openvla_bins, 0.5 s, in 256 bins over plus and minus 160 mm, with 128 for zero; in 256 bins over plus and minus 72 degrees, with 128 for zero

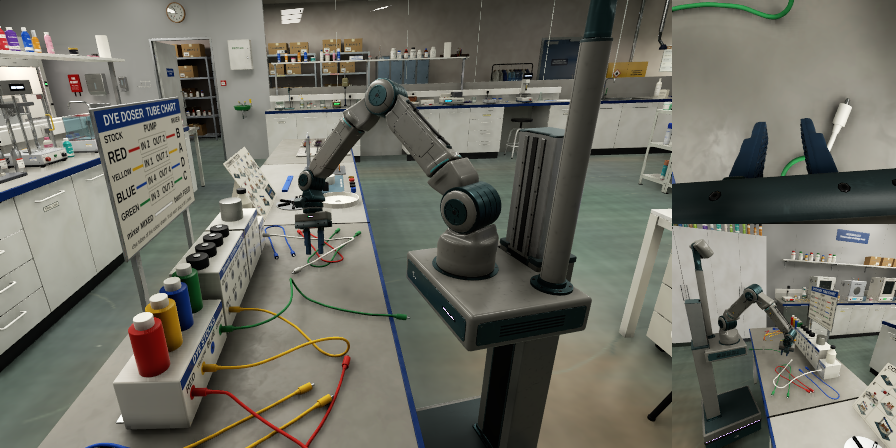R -68 85 1256, 5 99 -10, -94 8 32, 31. Base. Camera 599, -3 -94 -35

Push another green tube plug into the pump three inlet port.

192 149 50 128 76 99 71 128 128 128
